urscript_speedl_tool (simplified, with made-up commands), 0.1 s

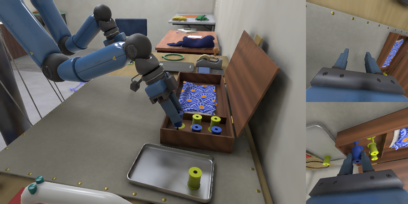R 69 330 519, 50 85 -19, 36 1 93, 28. L -131 298 930, 38 92 -8, 90 -39 -20, 50. Base. Camera 411, 0 48 88, 100 1 0

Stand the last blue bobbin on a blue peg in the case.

right: speedl(in_tool([0.000, 0.000, 0.000, 0.00, 0.00, 0.00]), a=5)
right: rq_move(186)
left: speedl(in_tool([0.000, 0.000, 0.000, 0.00, 0.00, 0.00]), a=5)
left: rq_move(120)
set_base([0.000, 0.000, 0.00])
